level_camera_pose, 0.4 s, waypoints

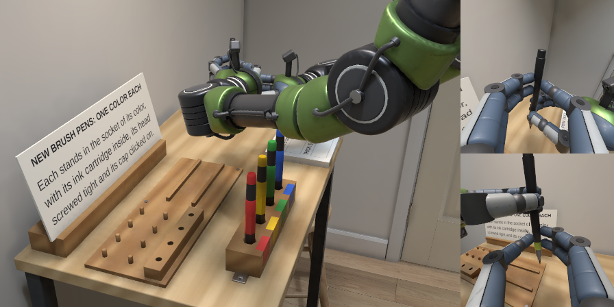R 11 410 1055, -100 -2 -4, -4 -3 100, 9, tips 0 -13 145, 12 12 146, -12 12 146. L 7 354 1049, -10 0 100, 100 0 10, 6, tips 0 12 145, 12 -11 146, -12 -11 147. Base. Camera 585, 0 47 88, 100 -1 0
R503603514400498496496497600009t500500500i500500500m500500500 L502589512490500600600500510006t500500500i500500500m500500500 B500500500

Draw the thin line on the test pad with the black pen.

R503603514400498496496497600000t500506498i500495498m500494498 L502589512490500600600500510011t500503500i500497499m500497500
